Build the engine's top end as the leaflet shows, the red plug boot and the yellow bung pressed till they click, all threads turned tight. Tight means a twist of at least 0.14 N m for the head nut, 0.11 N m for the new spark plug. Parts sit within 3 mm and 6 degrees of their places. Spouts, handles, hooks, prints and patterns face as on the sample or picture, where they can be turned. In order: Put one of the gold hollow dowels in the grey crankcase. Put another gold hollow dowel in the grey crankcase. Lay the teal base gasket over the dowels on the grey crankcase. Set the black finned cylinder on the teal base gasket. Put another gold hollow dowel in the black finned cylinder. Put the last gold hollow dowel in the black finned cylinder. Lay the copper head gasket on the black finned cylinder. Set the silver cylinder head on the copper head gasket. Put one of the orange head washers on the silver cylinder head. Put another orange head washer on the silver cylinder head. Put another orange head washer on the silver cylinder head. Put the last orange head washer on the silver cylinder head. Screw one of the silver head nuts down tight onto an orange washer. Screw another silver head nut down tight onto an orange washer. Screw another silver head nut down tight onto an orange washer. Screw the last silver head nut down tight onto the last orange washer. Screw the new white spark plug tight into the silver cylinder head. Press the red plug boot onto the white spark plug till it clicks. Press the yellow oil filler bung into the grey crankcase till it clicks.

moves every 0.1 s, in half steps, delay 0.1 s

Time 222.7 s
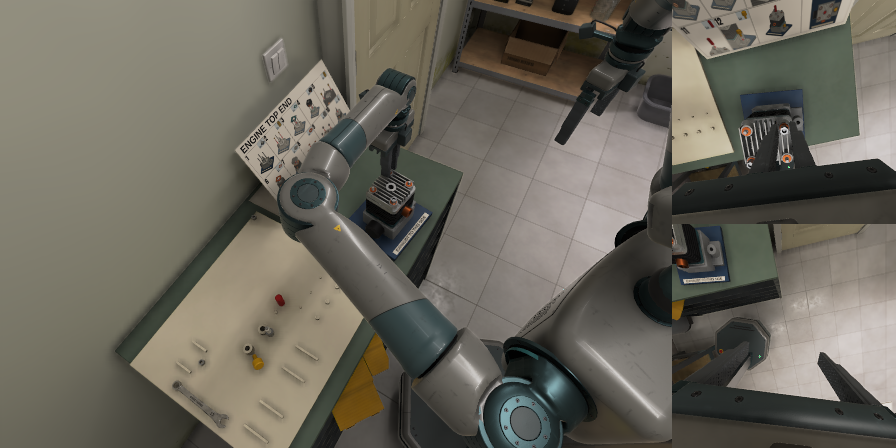C559 R631670411500600500579500562128e598553349 L523703411500600500551500586021e480635338

L502498496500402500500
L501498498500438500500
hold
hold
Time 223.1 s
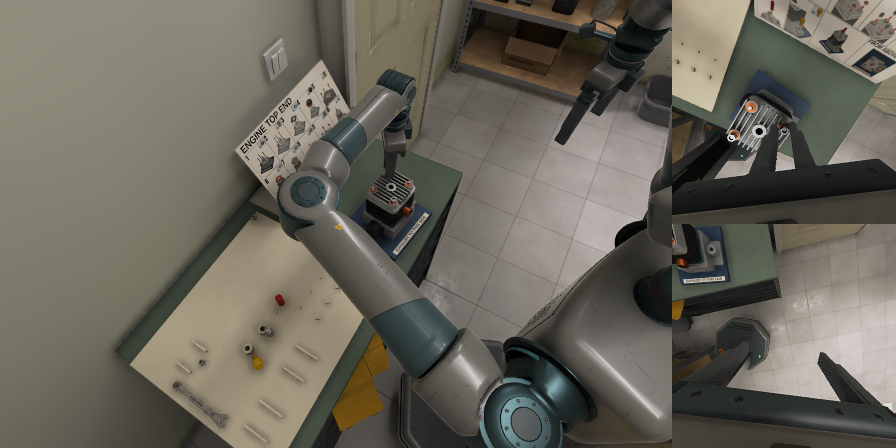C559 R631670411500600500579500562128e598553349 L523703411500600500492500600021e480634337

hold
hold
L502498496500516500479
L502498496500536500500
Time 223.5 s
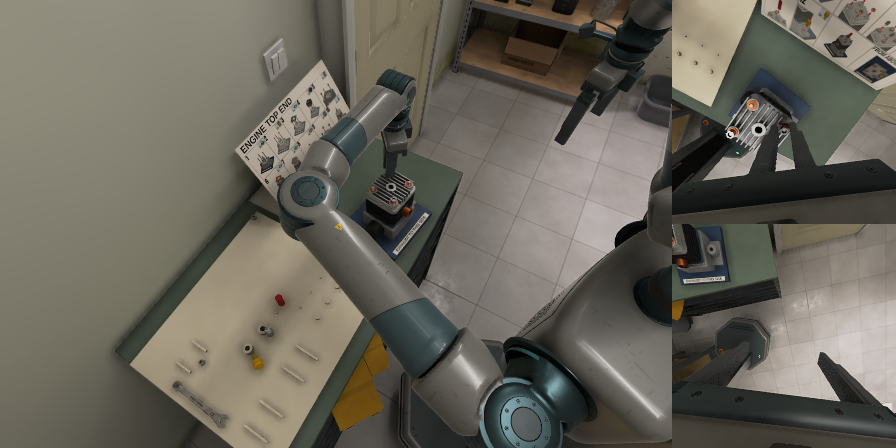C559 R631670411500600500579500562128e598553349 L523704411500600500489500599021e480634337

L501498498500572500500
L500498496500602500500
L500498496500624500500
L500498496500630500500
